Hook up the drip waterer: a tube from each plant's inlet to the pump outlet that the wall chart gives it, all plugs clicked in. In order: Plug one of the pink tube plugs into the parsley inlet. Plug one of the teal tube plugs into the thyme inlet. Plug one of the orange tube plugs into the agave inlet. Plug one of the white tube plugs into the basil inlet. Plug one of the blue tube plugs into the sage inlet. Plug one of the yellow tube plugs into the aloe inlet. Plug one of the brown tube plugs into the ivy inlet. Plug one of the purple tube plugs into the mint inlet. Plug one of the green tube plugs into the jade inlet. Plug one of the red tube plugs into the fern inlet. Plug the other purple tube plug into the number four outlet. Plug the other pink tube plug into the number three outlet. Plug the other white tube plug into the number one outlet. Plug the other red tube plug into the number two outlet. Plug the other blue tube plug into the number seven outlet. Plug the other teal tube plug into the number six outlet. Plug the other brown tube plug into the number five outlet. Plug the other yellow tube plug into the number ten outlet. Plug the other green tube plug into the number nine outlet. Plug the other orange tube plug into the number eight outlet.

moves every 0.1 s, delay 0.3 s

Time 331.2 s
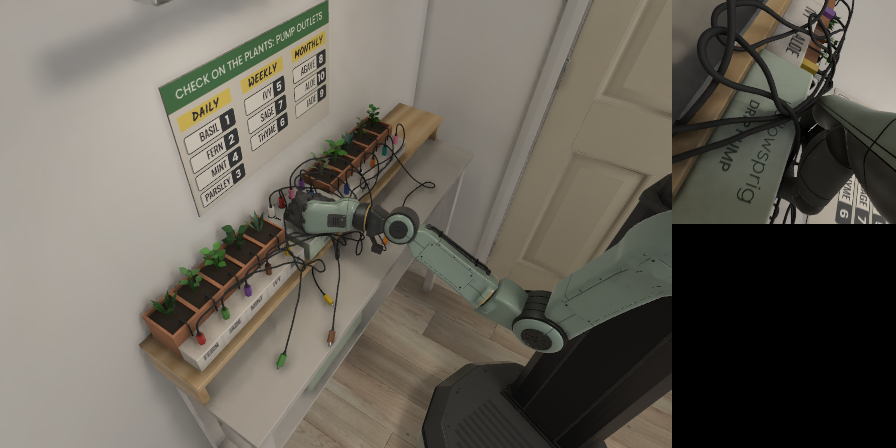C546 R479678443445516582417487446000t519542628i524567631m508554575r487552567e606691369

R500508500499500500500
R500508500499500501500
R500509500498500502500
R500509501498500502500
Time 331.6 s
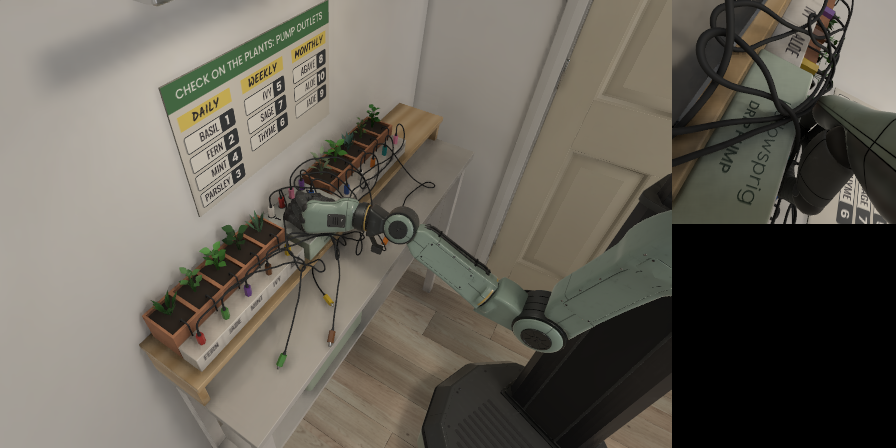C546 R479678443445516582417486446000t518542628i524567631m508554575r487552567e606691369

R500510500
R500511500
hold
hold
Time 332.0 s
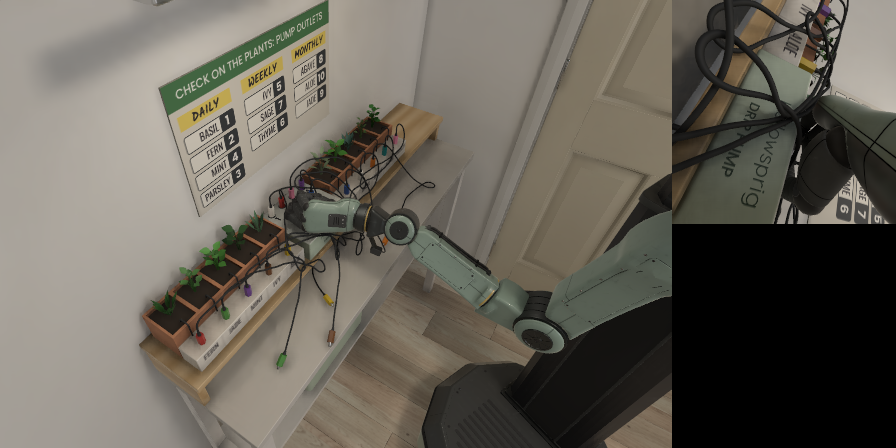C546 R479678443444516581417482447000t518543628i524567631m508554575r487552567e606691368

hold
R499510501500500498500
R499510501501500497500
R499510501
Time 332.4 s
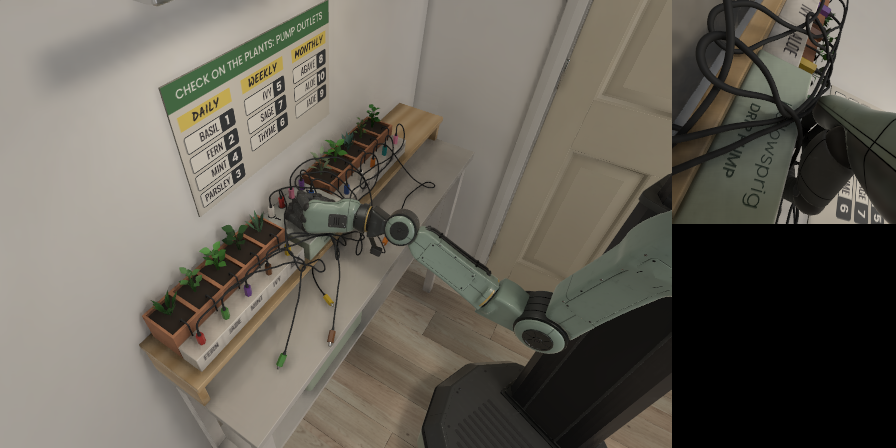C546 R480679443444516581417482447000t518543628i524567631m508554575r487552567e606691368

R499509502
R499509502
R498509502
hold
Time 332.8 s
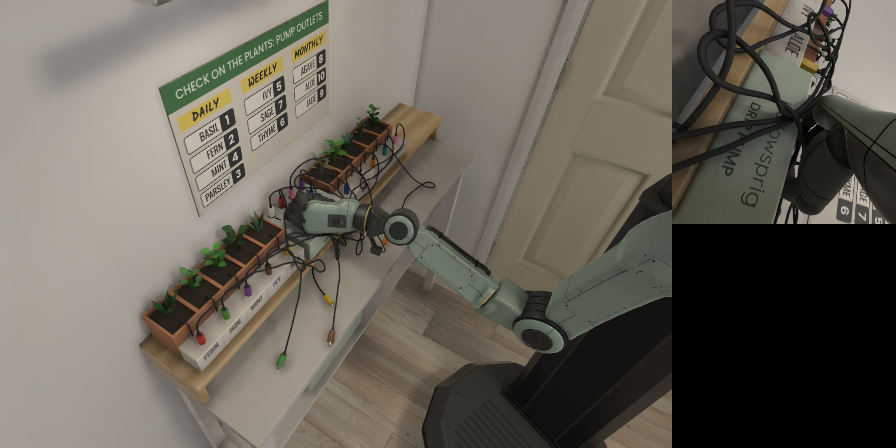C546 R479679443445516582417484447000t518543628i524567631m508554575r487552567e606691368

hold
hold
R500509501
R500509500
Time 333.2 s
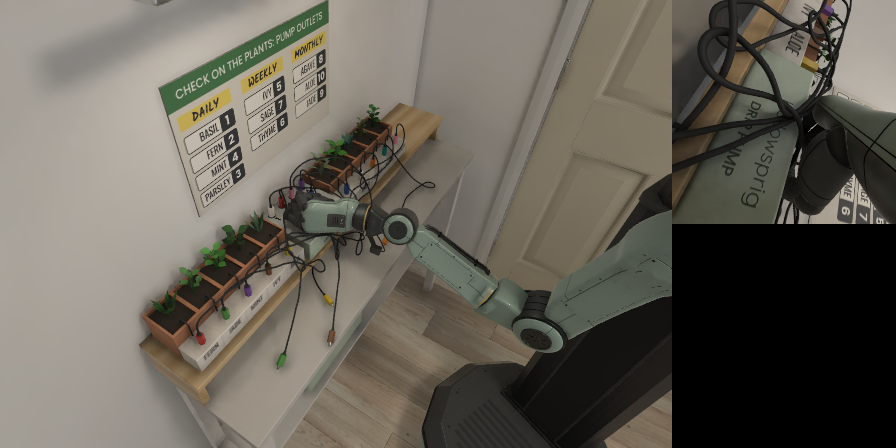C546 R479679443445516582417484447000t518543628i524567631m508554575r487552567e606691369

R501509500
R501509499
R501508499
R501507498
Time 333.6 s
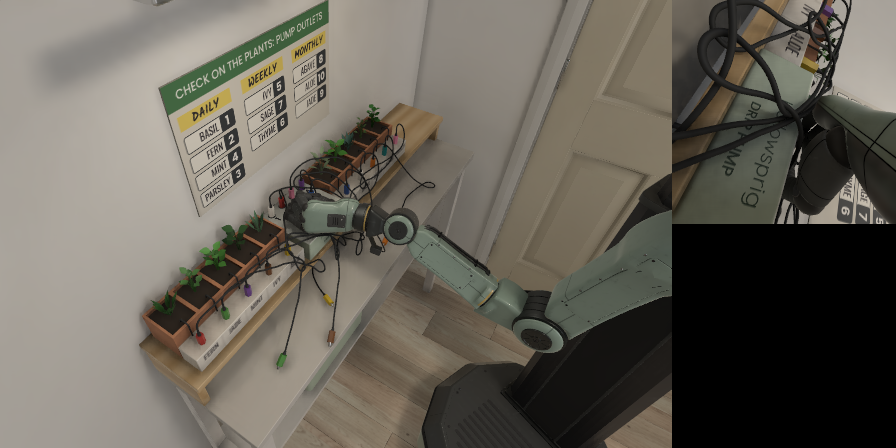C546 R479679443445516582417484447000t518543628i524567631m508554575r487552567e606691369

R502506498
R502506498t506519490i504481488
hold
hold
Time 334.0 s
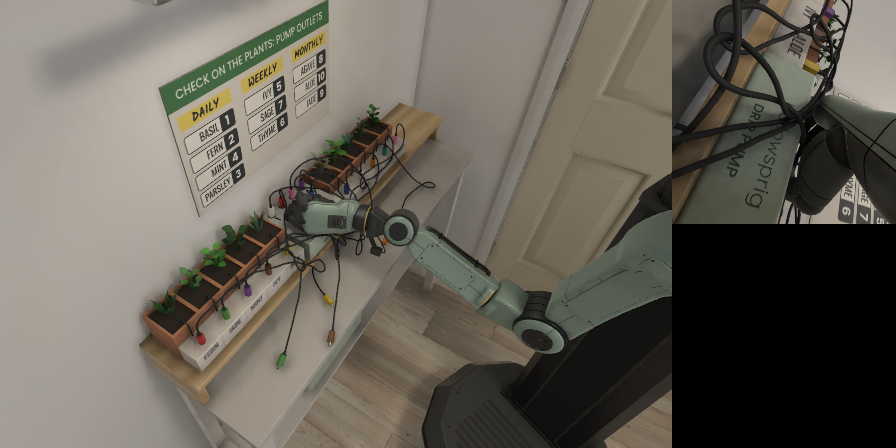C546 R479679443445516582417484447000t518543629i524567631m508554575r487552567e606691368

R501506498501500498500
R500507499
R500507500501500498500
R500508500501500497500
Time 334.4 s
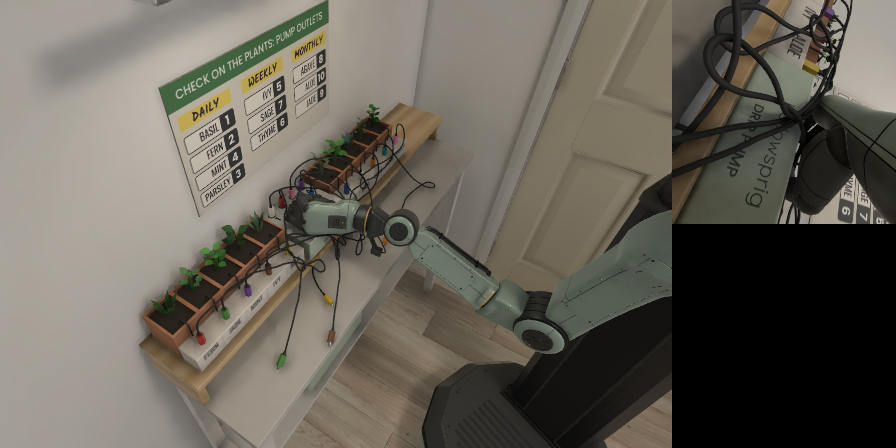C546 R480679443445516582417484447000t518543629i525567631m508554575r487552567e607691368

R500509500
hold
R500509500
hold
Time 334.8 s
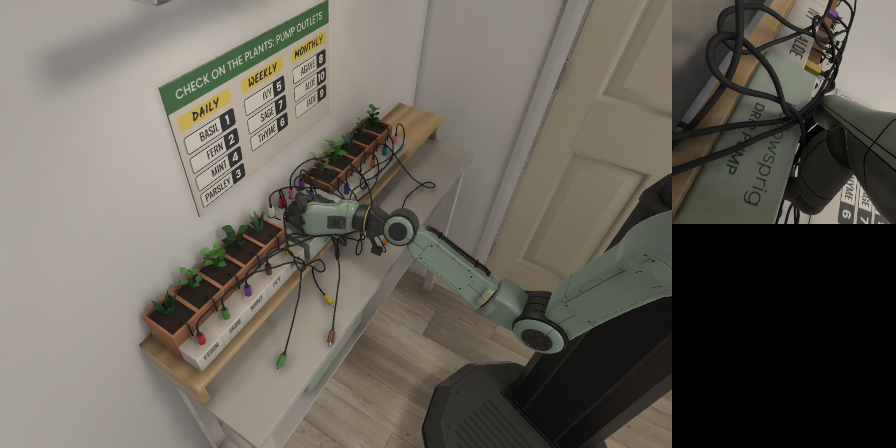C546 R479680443445516582416487447000t518543629i525567631m508554575r487552567e606691368

hold
R500506500
R501502500
R501499500
R500496500
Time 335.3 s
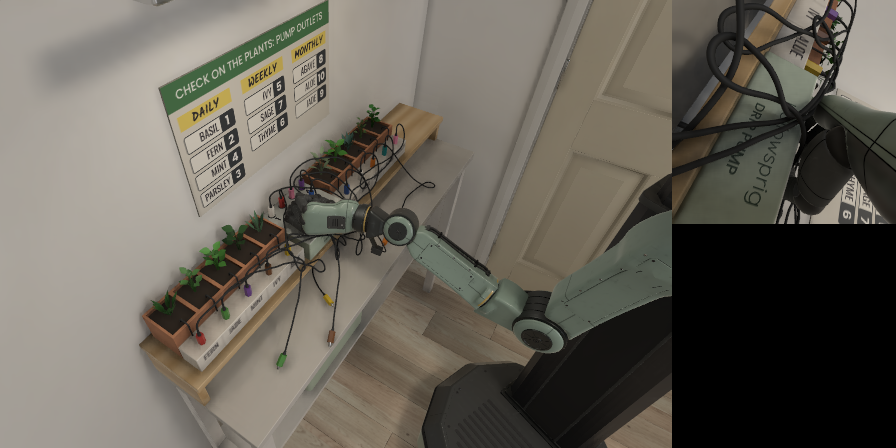C546 R479680443445516582416487447000t517543629i525567631m508554575r487552567e606691368

R500496500
hold
hold
hold
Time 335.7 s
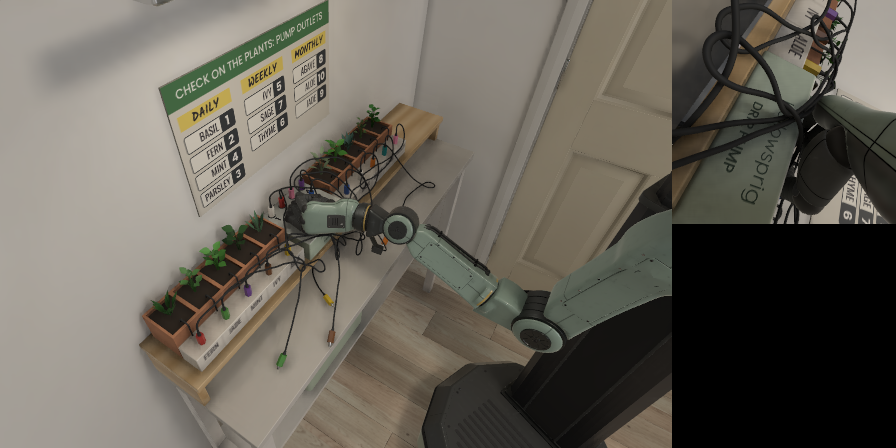C546 R479679443445517582416488447000t519542629i525567631m508554575r487552567e606691369

R500501499
R500505499
R500507499
R500508499t505520489
